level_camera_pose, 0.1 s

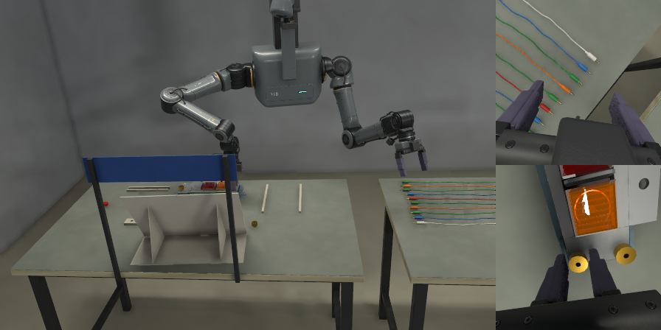R -132 896 1806, 0 100 0, 14 -1 99, 31. L 607 771 1582, 16 91 -39, -93 0 -37, 94. Base. Camera 958, -3 40 91, 100 7 0
R467724701500600500514499599031 L652693646516591461407500463094 B500500500

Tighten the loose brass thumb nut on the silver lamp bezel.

R467724701500600501468499595031
